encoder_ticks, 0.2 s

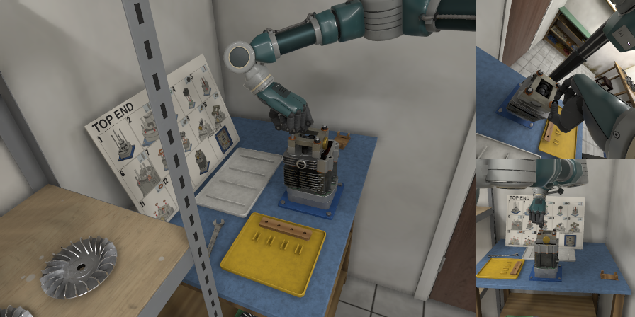R joints 87 29 -101 60 116 -113 -146, 534 -186 1015, -6 -1 -100, -100 2 6, 2, tips 18 34 106, 18 58 109, 7 44 66, -10 42 59, -21 41 54. Torso joints 787. Base. Camera 307 493 1443, 41 -72 -57, -90 -43 -10
3043,2375,896,2727,3364,765,392,2,18,34,106,18,58,109,7,44,66,-10,42,59,-21,41,54,787,0,0,2048

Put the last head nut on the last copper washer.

3038,2372,897,2723,3361,768,390,0,18,38,105,19,55,107,7,44,66,-10,41,60,-21,41,54,787,0,0,2048
